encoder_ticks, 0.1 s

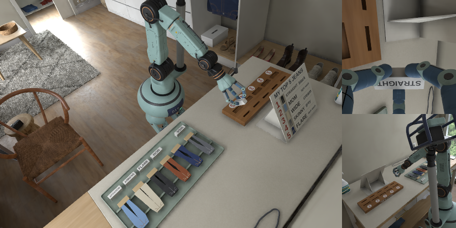R joints -10 -8 130 -3 4 41, 465 83 159, 68 13 -72, 67 -53 53, 25, tips 0 -19 145, 17 8 144, -21 12 146. Torso joints 189. Base. Camera 912 -621 1001, -57 37 -74, 67 73 -15
1938,1959,3525,2012,2091,2513,25,0,-19,145,17,8,144,-21,12,146,189,0,0,2048

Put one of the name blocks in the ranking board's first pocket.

1882,1970,3509,2043,2094,2419,10,0,-17,144,12,8,143,-13,7,143,189,0,0,2048
